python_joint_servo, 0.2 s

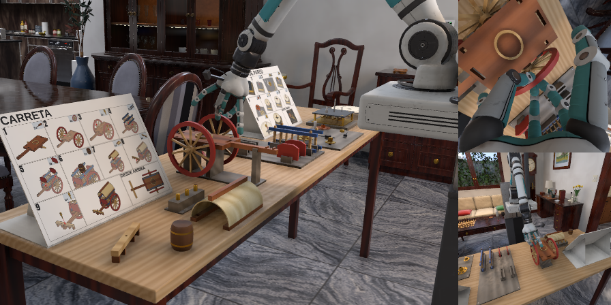R joints 6 33 109 19 17 69, 658 -38 977, 38 5 -92, -3 -100 -7, 6, tips 0 -12 146, 89 -29 145, 6 8 146, -6 8 146, -100 -33 140. Torso joints 764. Base. Camera -82 1272 1276, 46 -85 -27, -88 -48 3
arm.servo_j([0.105, 0.579, 1.903, 0.333, 0.292, 1.211])
arm.gripper.move(0.006)
arm.move_thumb(0.000, -0.012, 0.146)
arm.move_index(0.089, -0.029, 0.145)
arm.move_middle(0.006, 0.008, 0.146)
arm.move_ring(-0.006, 0.008, 0.146)
arm.move_little(-0.100, -0.033, 0.140)
torso.move(0.764)
base.move(0.000, 0.000, 0.000)

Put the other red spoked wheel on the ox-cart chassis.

arm.servo_j([0.099, 0.576, 1.905, 0.327, 0.292, 1.223])
arm.gripper.move(0.004)
arm.move_thumb(0.001, 0.012, 0.130)
arm.move_middle(-0.001, -0.009, 0.135)
arm.move_ring(0.000, -0.009, 0.134)
arm.move_little(-0.101, -0.033, 0.140)
